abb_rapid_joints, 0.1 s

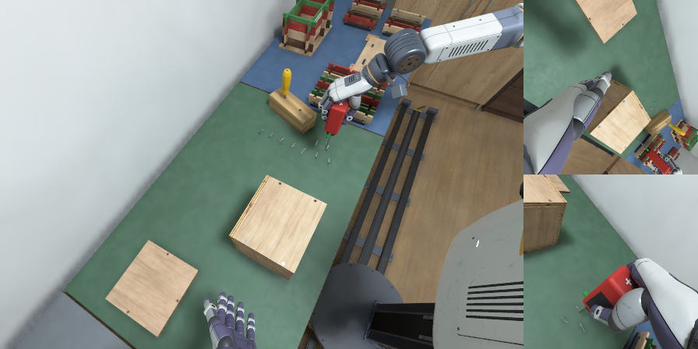R joints 42 93 -53 125 80 -42 13, 440 -343 214, -1 6 -100, 91 41 1, 33, tips 28 24 124, 19 74 126, 3 69 125, -12 65 122, -28 67 110. L joints 27 81 -34 133 93 -44 130, 432 169 289, 19 -97 -15, -36 -21 91, 28, tips 55 -104 75, 26 -140 101, 5 -153 102, -18 -144 98, -40 -123 85. Torso joints 799. Base. Camera 376 175 773, 26 -40 -88, -87 -49 -3
T_ROB_R: MoveAbsJ [41.7,92.8,-53.3,124.9,80.2,-41.6,12.9], vmax, fine, tool0;
T_ROB_R: g_MoveTo 32.9;
T_ROB_R: Set_thumb [27.9,23.6,123.7];
T_ROB_R: Set_index [18.6,74.5,125.7];
T_ROB_R: Set_middle [2.7,68.5,124.5];
T_ROB_R: Set_ring [-12.2,65.3,121.9];
T_ROB_R: Set_little [-28.1,66.9,109.5];
T_ROB_L: MoveAbsJ [26.9,80.7,-34.3,133.1,93.0,-43.8,129.8], vmax, fine, tool0;
T_ROB_L: g_MoveTo 28.4;
T_ROB_L: Set_thumb [55.2,-103.5,74.8];
T_ROB_L: Set_index [26.4,-140.5,100.7];
T_ROB_L: Set_middle [4.7,-153.4,102.1];
T_ROB_L: Set_ring [-17.8,-144.5,98.0];
T_ROB_L: Set_little [-39.6,-122.9,85.3];
Set_torso [798.9];
Set_base [0.0,0.0,0.0];

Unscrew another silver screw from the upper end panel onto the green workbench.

T_ROB_R: MoveAbsJ [42.9,91.3,-51.6,126.3,79.0,-44.9,15.8], vmax, fine, tool0;
T_ROB_R: g_MoveTo 17.9;
T_ROB_R: Set_thumb [24.2,61.6,107.7];
T_ROB_R: Set_index [19.3,47.7,117.8];
T_ROB_R: Set_middle [4.5,57.6,120.4];
T_ROB_R: Set_little [-28.0,66.8,109.5];
T_ROB_L: MoveAbsJ [26.8,80.8,-34.3,133.1,93.0,-43.7,129.7], vmax, fine, tool0;
T_ROB_L: g_MoveTo 28.5;
T_ROB_L: Set_thumb [55.2,-103.6,74.7];
T_ROB_L: Set_index [27.1,-143.2,97.1];
T_ROB_L: Set_middle [4.6,-153.3,101.7];
Set_base [0.0,-0.1,0.0];
